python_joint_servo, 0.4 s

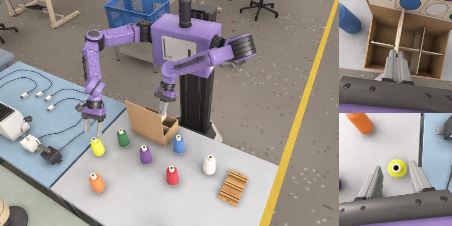R joints 102 34 75 80 62 67 22, 693 -157 136, 53 9 -84, 18 -98 0, 52. L joints 131 26 56 129 61 70 79, 438 58 123, 48 -3 -88, -6 -100 0, 2. Torso joints 688. Base. Camera 1154 535 1007, -59 -36 -72, -47 88 -5
right.servo_j([1.773, 0.593, 1.303, 1.389, 1.084, 1.170, 0.392])
right.gripper.move(0.052)
left.servo_j([2.287, 0.462, 0.971, 2.252, 1.060, 1.214, 1.386])
left.gripper.move(0.002)
torso.move(0.688)
base.move(0.000, 0.000, 0.000)

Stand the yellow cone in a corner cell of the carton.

right.servo_j([1.725, 0.572, 1.296, 1.352, 1.072, 1.120, 0.409])
left.servo_j([2.218, 0.427, 0.926, 2.246, 0.957, 1.183, 1.476])
left.gripper.move(0.000)
